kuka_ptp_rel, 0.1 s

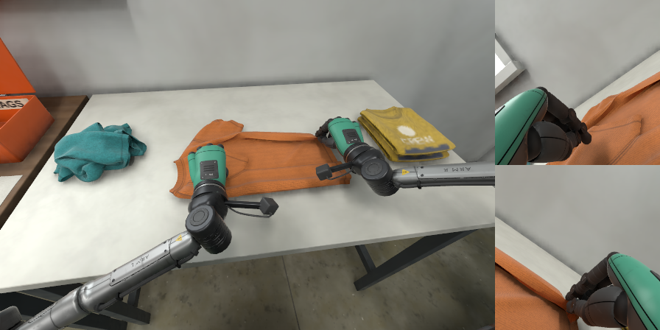R joints -61 121 36 113 -28 -51 133, 618 -251 33, 67 6 -74, 74 5 67, 0, tips 16 45 125, 22 55 127, 5 50 127, -13 47 122, -28 49 110. L joints 35 27 -60 120 -40 -76 72, 533 38 38, 68 4 -74, -73 -6 -68, 0, tips 14 -56 119, 23 -44 123, 3 -51 126, -12 -51 122, -27 -53 110. Torso joints 179. Base. Head -4 36. Camera 176 -6 421, 67 -6 -74, -7 -100 1

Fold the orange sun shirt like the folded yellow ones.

R: GRIP(0.3)
L: PTP_REL {A1 0.05, A2 -0.04, A3 0.05, A4 0.02, A5 0.08, A6 -0.03, A7 -0.09}
L: GRIP(0.1)
